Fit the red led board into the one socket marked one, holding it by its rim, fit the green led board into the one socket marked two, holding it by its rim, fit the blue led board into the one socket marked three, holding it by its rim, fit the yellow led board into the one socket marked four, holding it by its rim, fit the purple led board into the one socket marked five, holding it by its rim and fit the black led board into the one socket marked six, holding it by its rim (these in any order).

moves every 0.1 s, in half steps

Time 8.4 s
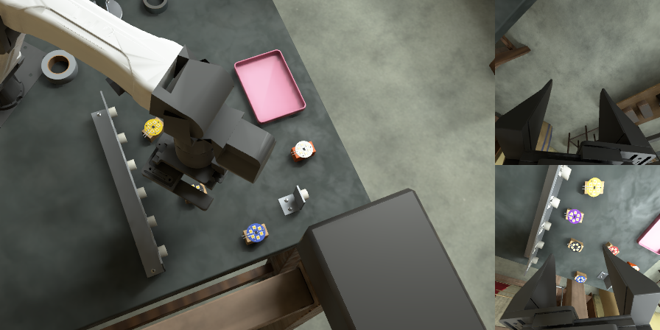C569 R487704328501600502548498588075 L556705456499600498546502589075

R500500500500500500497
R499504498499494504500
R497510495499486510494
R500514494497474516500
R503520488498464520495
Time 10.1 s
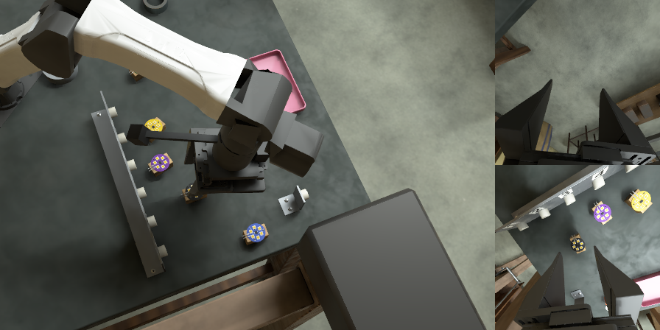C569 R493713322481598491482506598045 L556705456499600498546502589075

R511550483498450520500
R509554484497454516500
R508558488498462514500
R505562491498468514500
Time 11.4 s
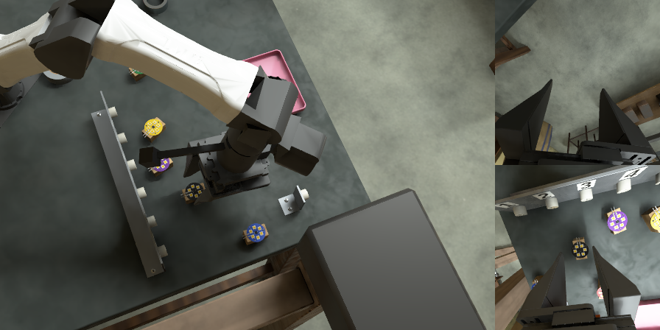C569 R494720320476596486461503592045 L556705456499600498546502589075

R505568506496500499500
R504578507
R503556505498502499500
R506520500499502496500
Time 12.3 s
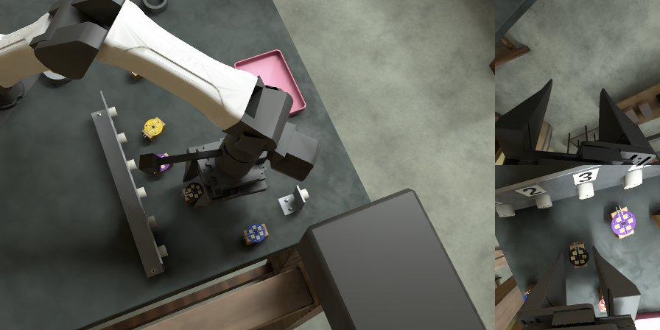C569 R493726320476596486461504592041 L556705456499600498546502589075

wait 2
R502492501
R502468501
R498444506
R491438524503502497500
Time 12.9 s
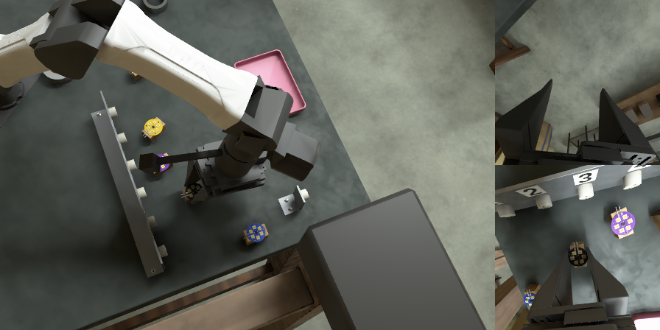C569 R493726321476596486461503592028 L556705456499600498546502589075

R483444545505502497500
R475460572503502490500
R465476598502502486500
R450490619502502486500
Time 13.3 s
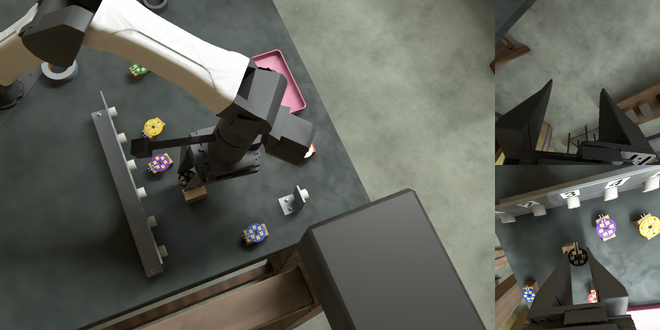C569 R489720327476596487460503592028 L556705456499600498546502589075

R449500623503502484500
R450502619
R449502616503506484500
R449504616503508484500
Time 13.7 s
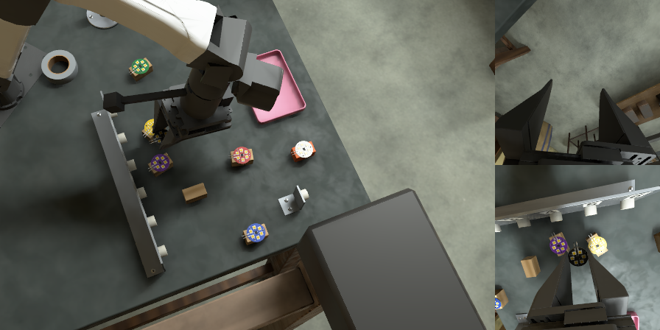C569 R479721344477596487457502590028 L556705456499600498546502589075

R451510611
R453520588
R458528557
R471526521500510487500
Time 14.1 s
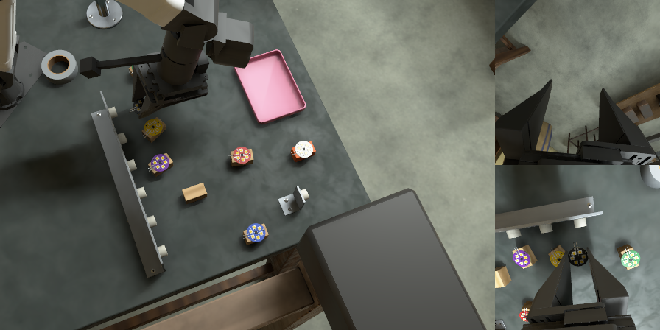C569 R470723357478597487457502590028 L556705456499600498546502589075

R482520497497508489500
R496508493498506491500
R504500495499502496500
R505496497499502498500
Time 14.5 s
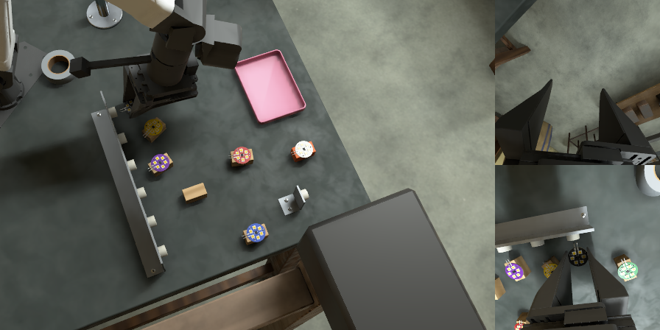C569 R466725357477597487459503591028 L556705456499600498546502589075

R503496497
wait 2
R498482485490500497500
R493472475487498496500
R496478480490498497500
R499490489496498499500
R497496497500500500500
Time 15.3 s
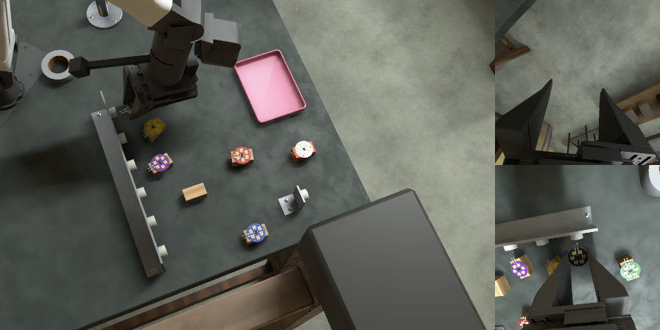C569 R467724356479596484458506591028 L556705456499600498546502589075

R497500497
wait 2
R482496505506502508500
R469496512508502515500
R477498508505502510500
R487500500503500505500
R495502496499500502500
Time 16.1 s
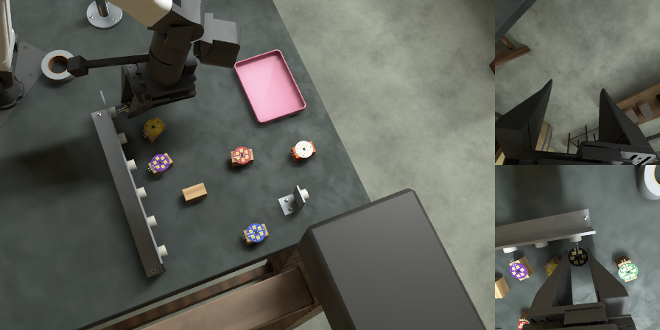C569 R466724356477596485459504591028 L556705456499600498546502589075

hold
hold
R494502498498504499500
R494500498498508499500
R495500496498506499500
R497500497500502500500
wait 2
R483494495500500508500
R469488493498500514500
R457482491496500520500
R448480487495502524500
R430476482494502527500
R418472476493502531500
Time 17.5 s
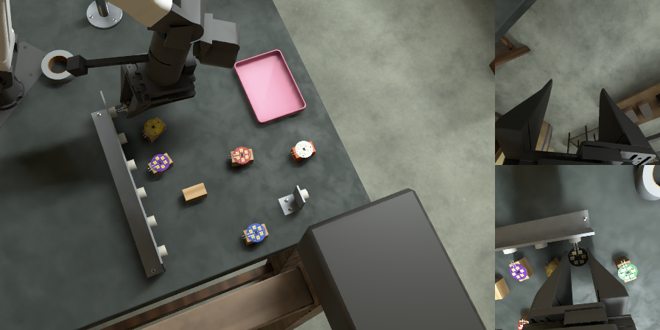C569 R465724356476596486459504591028 L556705456499600498546502589075

R416472475
R418470476
hold
R419472476492502533500
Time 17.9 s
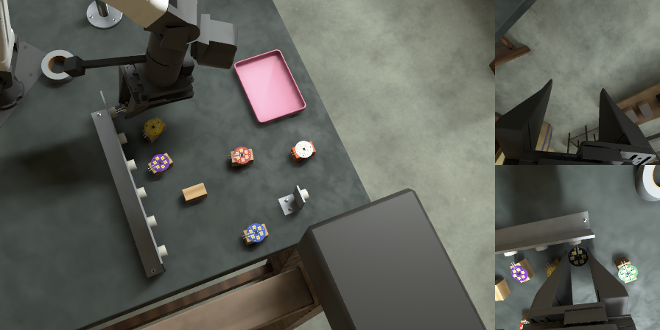C569 R464724356477596486460504591028 L556705456499600498546502589075

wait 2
R396462471491502545500
R372450468490502555500
R348438464490502568500
R330428462490500576500
